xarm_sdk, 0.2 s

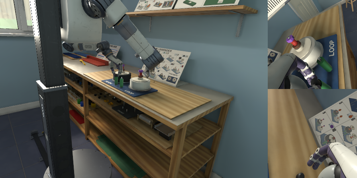R 592 -4 869, 0 0 -100, 70 71 0, 30, tips 15 24 124, 23 69 125, 6 70 126, -10 40 66, -21 39 60. L 327 44 901, 0 -7 -100, -51 86 -6, 8, tips 18 -36 124, 19 -62 126, 8 -57 125, -10 -43 56, -22 -42 51. Base. Camera -333 -915 1208, 62 71 -33, 77 -64 5
right.set_servo_cartesian([592.0, -3.9, 868.9, 179.8, 0.2, 135.2])
right.set_gripper_position(266)
right.move_thumb(15.0, 24.1, 124.1)
right.move_index(23.4, 68.8, 125.1)
right.move_middle(6.2, 69.6, 125.5)
right.move_ring(-10.1, 40.2, 66.3)
right.move_little(-21.3, 39.1, 60.1)
left.set_servo_cartesian([327.4, 44.1, 901.0, -176.7, -1.8, -149.5])
left.set_gripper_position(75)
left.move_thumb(18.4, -35.7, 123.5)
left.move_index(19.2, -61.6, 126.0)
left.move_middle(7.9, -56.7, 124.8)
left.move_ring(-10.1, -43.2, 55.8)
left.move_little(-21.7, -41.6, 50.7)
base.move(0.0, 0.0, 0.0)

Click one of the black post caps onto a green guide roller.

right.set_servo_cartesian([590.4, -3.6, 851.5, 180.1, -0.3, 135.2])
right.set_gripper_position(269)
right.move_thumb(15.1, 23.8, 124.5)
right.move_index(23.4, 68.9, 125.1)
right.move_middle(6.1, 69.3, 124.9)
right.move_ring(-10.1, 40.2, 66.4)
right.move_little(-21.1, 39.1, 60.2)
left.set_servo_cartesian([325.9, 42.4, 904.0, -176.4, -1.9, -149.6])
left.set_gripper_position(61)
left.move_thumb(18.9, -34.6, 123.5)
left.move_index(19.5, -62.6, 126.1)
left.move_middle(8.9, -57.7, 124.8)
left.move_ring(-10.2, -43.5, 55.6)
left.move_little(-21.2, -41.6, 50.5)
base.move(-0.1, 0.0, 0.0)
